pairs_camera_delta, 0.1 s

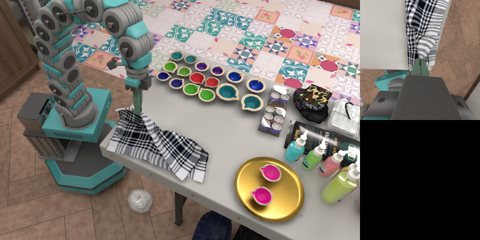R -139 -34 926, -8 75 65, -37 59 -72, 2. Camera 856, 0 -59 -80

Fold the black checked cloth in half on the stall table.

position x=+21 y=-39 z=+22 rotation rx=-6.0 ry=-0.7 rz=+1.7 grip=-2
